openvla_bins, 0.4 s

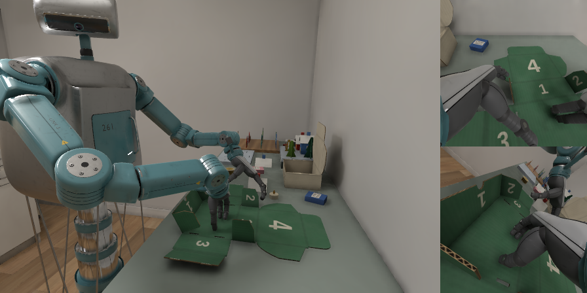R -4 229 758, 0 97 23, 30 -22 93, 53, tips 16 11 124, 21 79 125, 4 79 125. L 79 164 872, -29 85 -44, -95 -33 -1, 96, tips 15 30 112, 21 -123 112, 4 -124 113. Base. Camera 412, 1 -97 -23

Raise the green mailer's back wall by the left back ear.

128 128 128 128 128 128 103 128 128 128 128 128 128 128 128 128 110 126 124 128 130 129 255 128 127 130 128 129 129 128 129 129 128 128 128
